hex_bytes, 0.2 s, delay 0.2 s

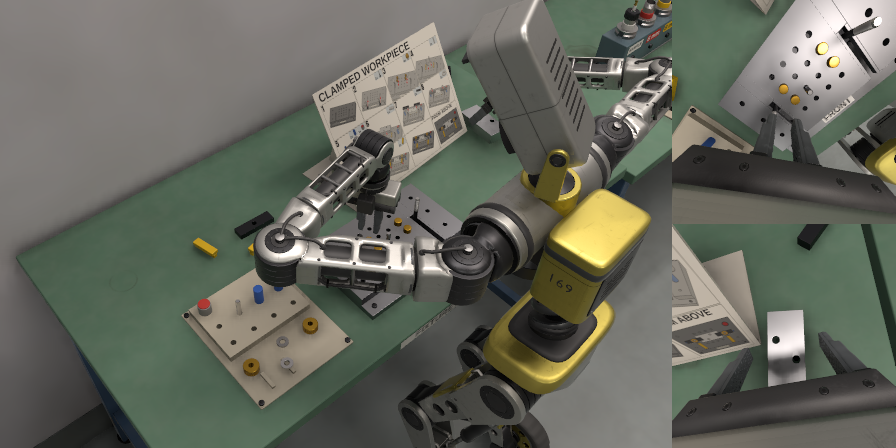R 399 1129 1443, -35 87 36, 72 0 69, 93. L 75 1057 973, 0 100 0, 94 0 -33, 22. Base. Camera 1185, 0 74 68, 100 -1 0

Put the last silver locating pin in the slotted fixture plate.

80080080080080080028963C66480881D807802C6C800800800
